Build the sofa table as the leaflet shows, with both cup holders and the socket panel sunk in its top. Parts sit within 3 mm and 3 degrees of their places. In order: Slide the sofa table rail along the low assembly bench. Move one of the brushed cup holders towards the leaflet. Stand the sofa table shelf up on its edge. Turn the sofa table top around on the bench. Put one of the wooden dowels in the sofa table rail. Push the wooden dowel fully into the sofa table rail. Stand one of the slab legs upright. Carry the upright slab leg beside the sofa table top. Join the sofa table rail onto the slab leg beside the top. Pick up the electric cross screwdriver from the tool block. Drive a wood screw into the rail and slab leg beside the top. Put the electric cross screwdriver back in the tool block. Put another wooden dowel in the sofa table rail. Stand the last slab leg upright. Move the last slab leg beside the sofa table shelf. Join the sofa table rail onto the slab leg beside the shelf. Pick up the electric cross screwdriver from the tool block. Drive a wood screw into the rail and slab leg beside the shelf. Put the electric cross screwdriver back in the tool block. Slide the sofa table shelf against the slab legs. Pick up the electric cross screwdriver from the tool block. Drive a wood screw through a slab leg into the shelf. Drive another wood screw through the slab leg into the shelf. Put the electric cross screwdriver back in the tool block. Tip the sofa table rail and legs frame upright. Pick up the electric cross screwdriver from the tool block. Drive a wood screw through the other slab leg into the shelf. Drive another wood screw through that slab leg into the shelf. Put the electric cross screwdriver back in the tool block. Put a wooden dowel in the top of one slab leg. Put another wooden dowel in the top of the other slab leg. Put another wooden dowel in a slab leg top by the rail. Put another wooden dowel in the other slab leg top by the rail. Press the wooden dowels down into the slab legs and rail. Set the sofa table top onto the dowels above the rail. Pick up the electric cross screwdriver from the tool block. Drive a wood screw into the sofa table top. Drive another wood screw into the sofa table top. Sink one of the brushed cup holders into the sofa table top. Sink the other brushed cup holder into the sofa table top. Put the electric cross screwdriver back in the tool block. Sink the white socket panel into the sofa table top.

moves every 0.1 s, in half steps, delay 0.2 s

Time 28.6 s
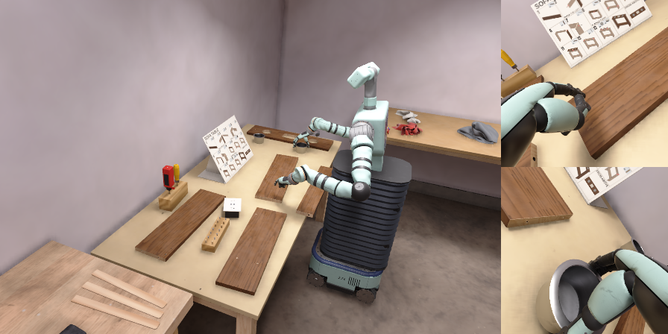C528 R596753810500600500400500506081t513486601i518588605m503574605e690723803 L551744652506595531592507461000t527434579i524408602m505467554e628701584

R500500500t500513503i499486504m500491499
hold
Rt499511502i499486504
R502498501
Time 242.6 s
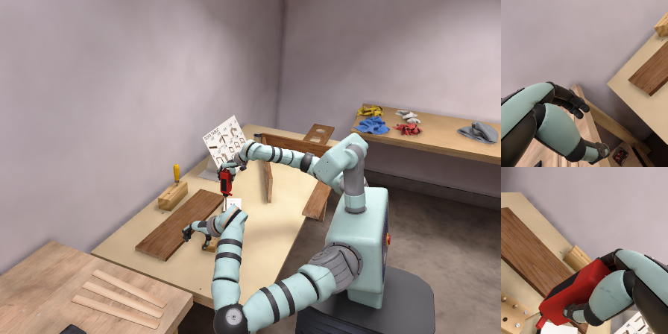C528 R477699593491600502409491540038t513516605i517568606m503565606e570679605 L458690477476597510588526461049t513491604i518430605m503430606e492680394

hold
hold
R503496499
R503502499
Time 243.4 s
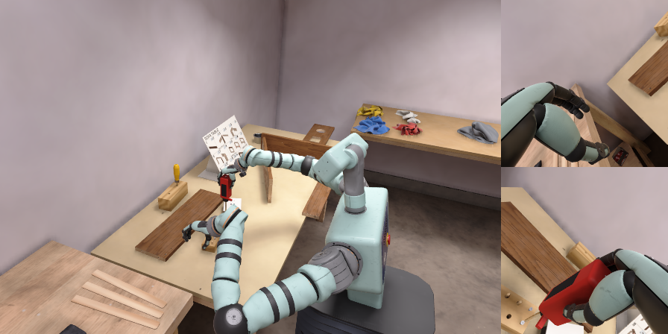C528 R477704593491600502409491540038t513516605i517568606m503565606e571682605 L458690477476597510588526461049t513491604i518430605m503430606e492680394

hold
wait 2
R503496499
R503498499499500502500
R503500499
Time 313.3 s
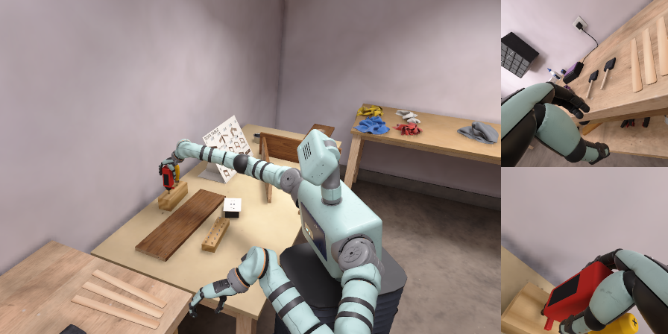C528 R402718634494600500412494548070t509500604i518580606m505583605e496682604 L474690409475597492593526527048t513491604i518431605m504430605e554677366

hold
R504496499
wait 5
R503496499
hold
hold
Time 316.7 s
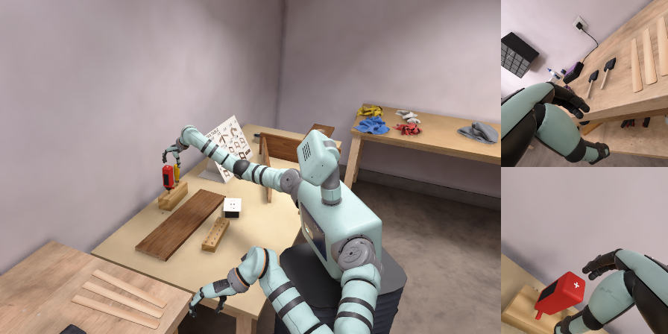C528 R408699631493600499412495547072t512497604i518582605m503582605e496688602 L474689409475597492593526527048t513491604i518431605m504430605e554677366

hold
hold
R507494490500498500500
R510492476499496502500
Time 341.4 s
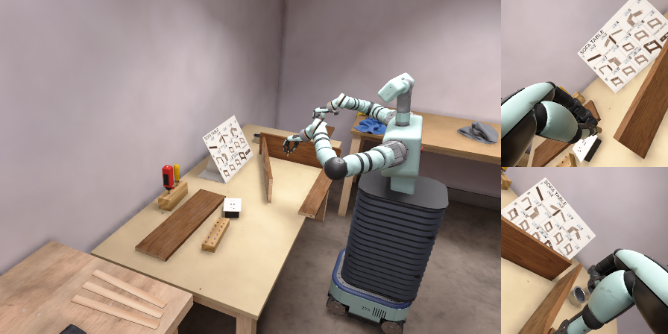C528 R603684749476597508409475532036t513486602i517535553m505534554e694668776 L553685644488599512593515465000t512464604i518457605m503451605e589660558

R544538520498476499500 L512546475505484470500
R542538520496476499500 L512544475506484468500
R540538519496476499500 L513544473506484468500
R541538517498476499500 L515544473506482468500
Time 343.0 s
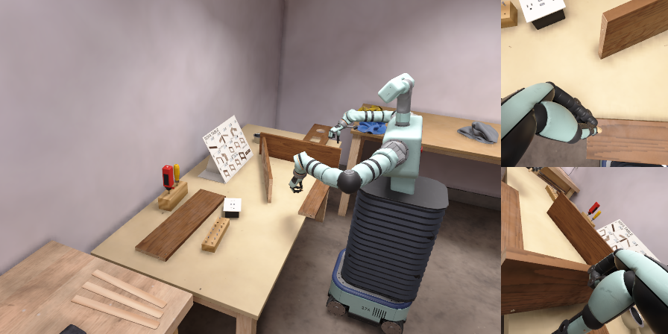C528 R636721761481597483410476464036t513486602i517535553m505534554e736678770 L568725623557569544572432514000t512464604i518457605m503451605e599666543

R530538493498476499500 L519536473502478473500
R528538492499476497500 L522534471502476473500
R526538490499476497500 L522534471502476473500
R526536490498476499500 L520534471502476473500
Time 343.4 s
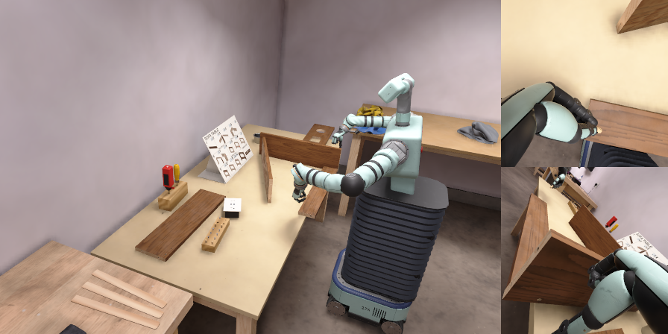C528 R642730760484596478418475448036t513486602i517535553m505534554e737686767 L573733617561555556552418523000t512464604i518457605m503451605e602668541

R525536487498476499500 L520532471502476475500
R526538485499476497500 L522530471502476475500
R524538485499476497500 L521530473502476475500
R524536485498478499500 L522530471502474475500
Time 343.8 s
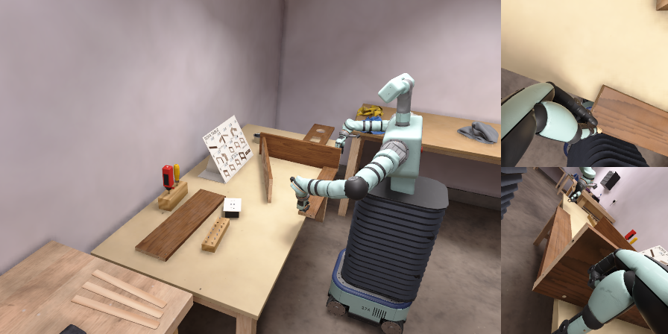C528 R648739757489596474429474434036t513486602i517535553m505534554e736691765 L577740611559542569529409530000t512464604i518457605m503451605e605670538

R522536484498478499500 L520530471502474475500
R520540483499476497500 L519530473501476477500
R515542486499478497500 L516532476501478477500
R501546490498482499500 L506532481502480482500
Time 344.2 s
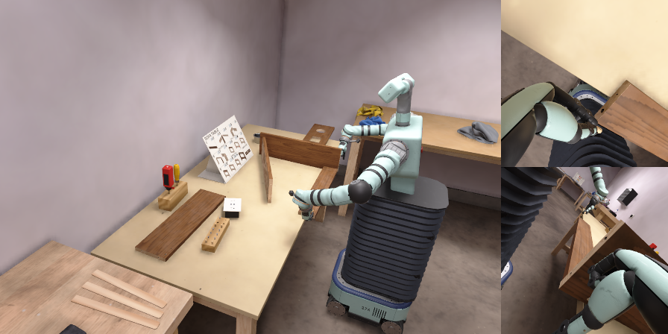C528 R653748753495596471442473423036t513486602i517535553m505534554e734696764 L581747606551530581505405532000t512464604i518457605m503451605e608672536

R489548494500486500500 L497532489500484487500
R482546498500492500500 L492530498499490491500
R479542501500496500500 L489524503499496496500
R480530502 L488516505501498498500
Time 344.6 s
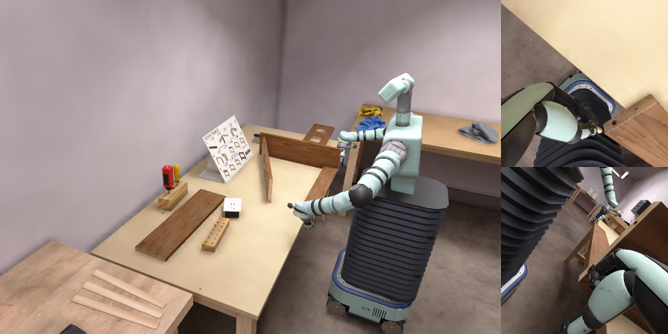C528 R653759751499595469453473416036t513486602i517535553m505534554e727702763 L581755603543523587488406531000t512464604i518457605m503451605e610677536

R485518501 L490510505
R493508502
R499500502502500501500
hold
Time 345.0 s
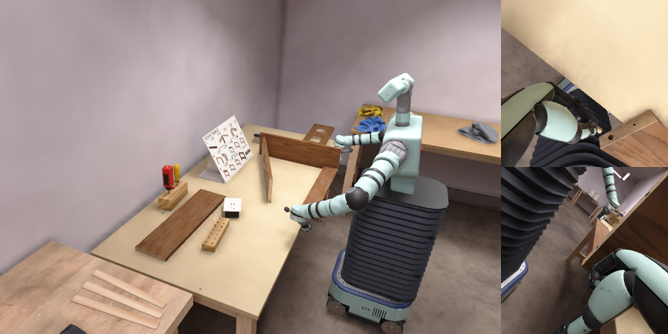C528 R648766752500595469454472416036t513486602i517535553m505534554e720707761 L579759604542522588486406530000t512464604i518457605m503451605e608682538

hold
R501498498
hold
hold
L501498498
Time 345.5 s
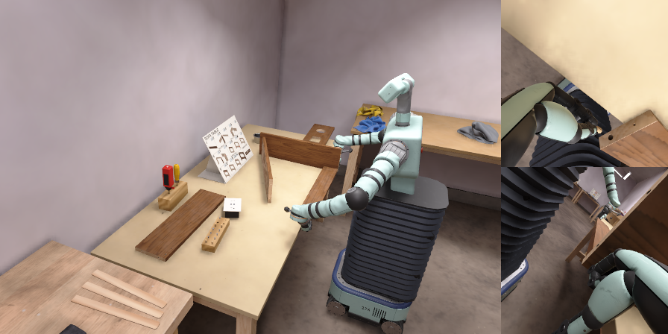C528 R648766752500595469454473416036t513486602i517535553m505534554e720708761 L579759604542522588486406530000t512464604i518457605m503451605e608682538

hold
hold
R501496496 L501498503503502499500
R498496493 L500498506507504498500
R495496488 L499500510512506495500
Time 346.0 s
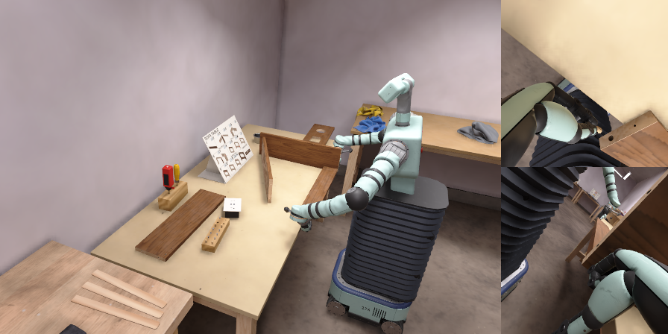C528 R648766752500595470454473416036t513486602i517535553m505534554e720708761 L579759603542522588486406530000t512464604i518457605m503451605e608682538

R495496484 L500502513514510494500
R496498486 L503500511513508494500
R497498489 L503498511510506495500
R498496493
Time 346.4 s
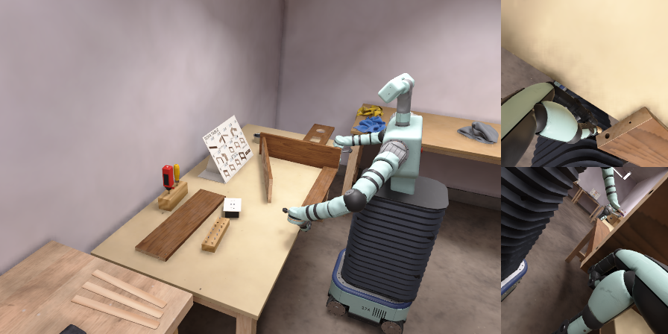C528 R647766749500595470454473416036t513486602i517535553m505534554e720708760 L578759606547514587484404523000t512464604i518458605m503451605e607687541

L503498505
Lt501493497i499504498
Lt501492497i499505498m501504498
hold
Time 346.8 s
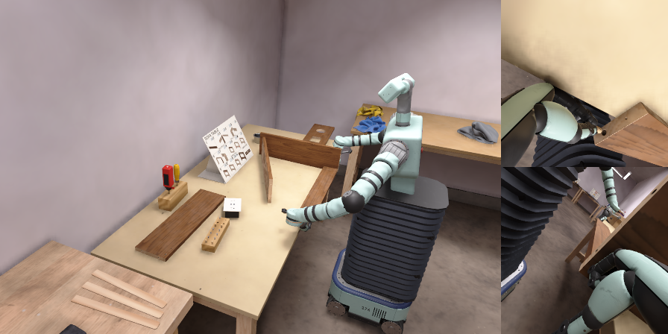C528 R646766748500595470454473416036t513486602i517535553m505534554e720708760 L579759607550509586483404520000t512464604i518457605m503451605e607689543

hold
R503498499 L501496503502502501500t502492497m500505498
L501496504503504499500
L501496504504504499500
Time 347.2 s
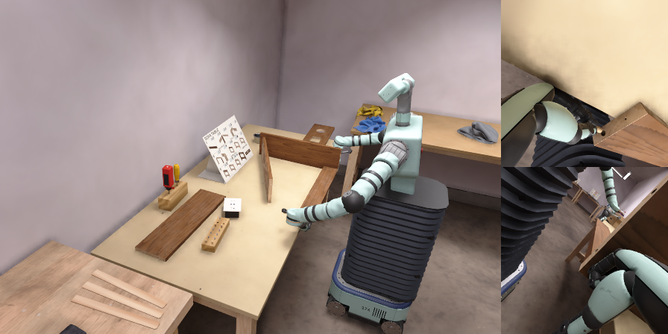C528 R646766748500595470454473416036t513486602i517535553m505534554e720708760 L579759607549509587483404520000t512464604i517459604m503451605e607689543

L500496506504504499500
L502498507
L502498507503504499500
L501496509
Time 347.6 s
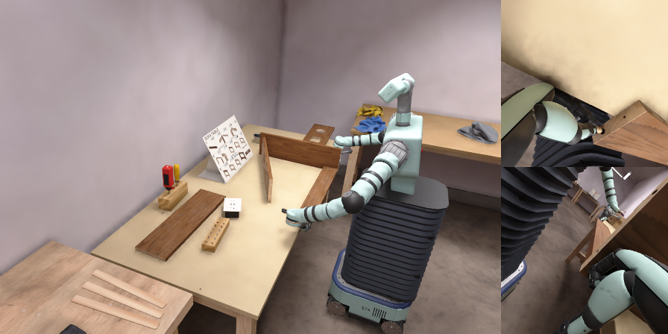C528 R647766748499595470454473416036t513486602i517535553m505534554e720708760 L579759608551506586482403518000t512464604i518458605m503451605e606690544

L501496509
hold
L502496507
L501496509
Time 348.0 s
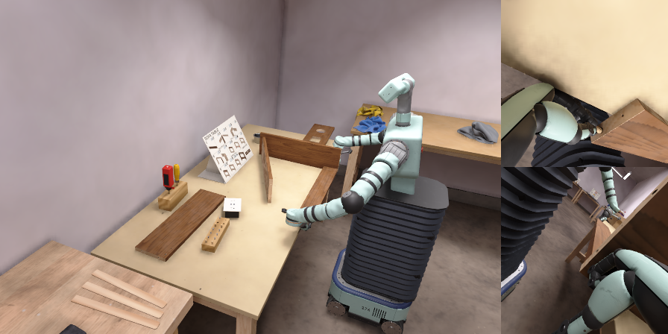C528 R647766748499595470454473416036t513486602i517535553m505534554e720708760 L580759609551505586481403517000t512464604i518458605m503451605e606690544

hold
hold
L500498506
hold
L501496509
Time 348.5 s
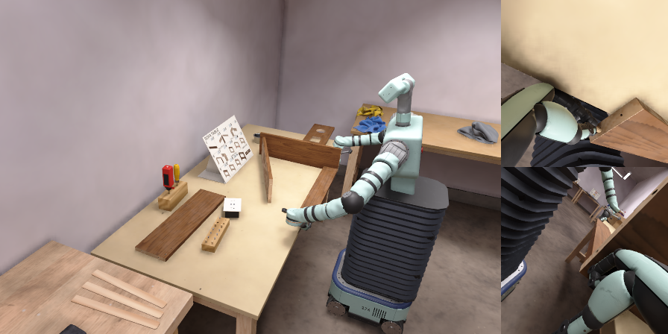C528 R647766748499595470454473416036t513486602i517535553m505534554e720708760 L580759609551505586481403517000t511464604i518458605m503451605e606690544

hold
L501496509
hold
hold
L501496511
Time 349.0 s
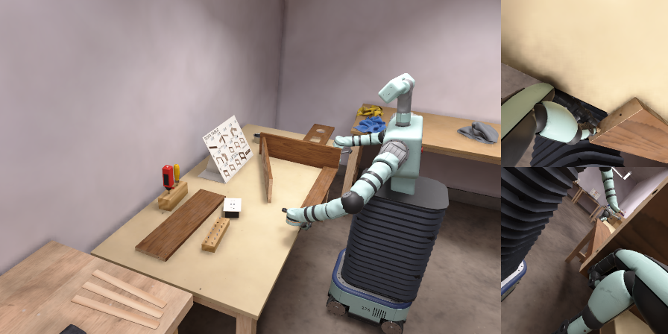C528 R647766748500595470454473416036t513486602i517535553m505534554e720708760 L580759610551506586481403517000t511464604i518458605m503451605e606690544

hold
L501496511
hold
L501496511
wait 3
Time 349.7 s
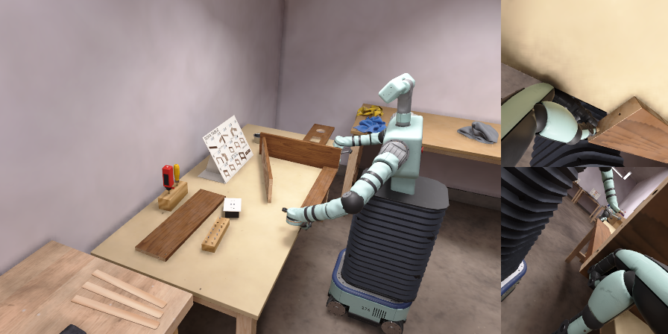C528 R647766748500595470454473416036t513486602i517535553m505534554e720708760 L580759610551506586481403517000t511464604i518458605m503452605e606690544

L499498508
hold
L502500507
Lm501504499
L501500509
L503500509
L503498511
hold
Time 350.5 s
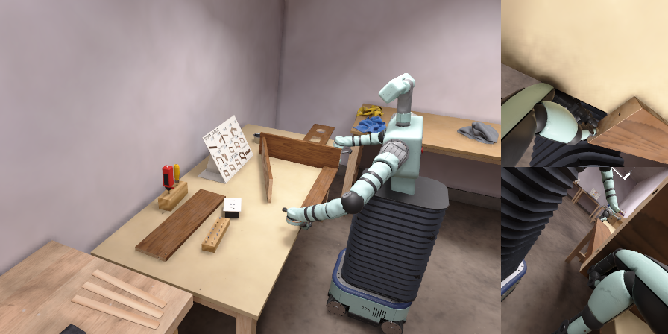C528 R647766748499595470454473416036t513486602i517535553m505534554e720708760 L581759610551506586481403518000t511464604i517459604m503452605e606691544

hold
L502498507
L501498504
L499498502
L498498499
L498498499
L499498497
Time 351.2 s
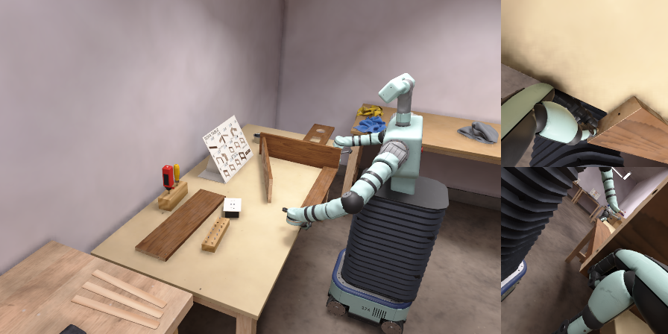C528 R647766748499595470454473416036t513486602i517535553m505534554e720708760 L581759610551506586481403517000t511465604i517459604m503452605e606691544

hold
Lt501491497
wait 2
Lt501495498i500501499m500502499
Lt501500500i500499500m500501500
Lt500501500m500499500
Lt500502500i500498501m500498500
Lt500502500i500497501m500497500
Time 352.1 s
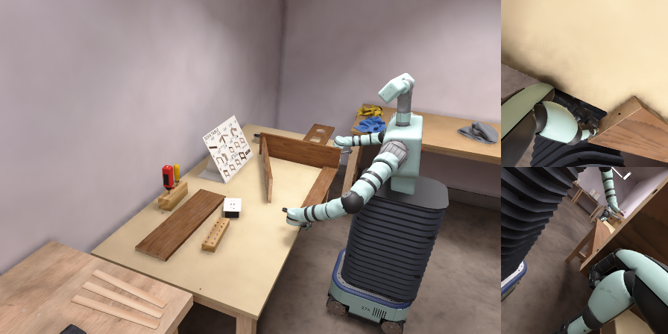C528 R647766748499595469454473416036t513486602i517535553m505534554e720708760 L581759610551505586481403517000t512466604i517460604m503451606e606691544

Lt500503500i500496501m500497500
Lt501509500i500486501m500492500
Lt501509500i500482501m500494500
Lt501507500i500483500m500497499
Li500493500
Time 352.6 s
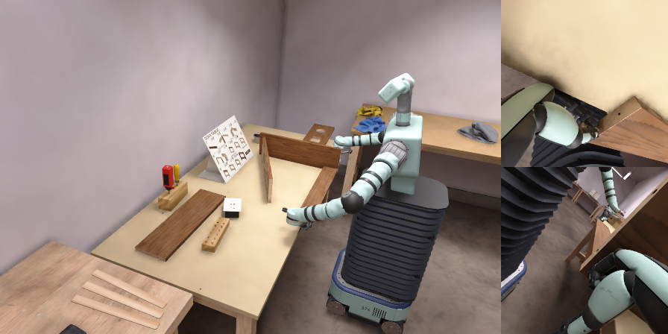C528 R647766748499595469454473416036t513486602i517535553m505534554e720708760 L581759610551505586481403517006t511470604i517456604m503447606e606691544

Li500501501m501501500
hold
hold
hold
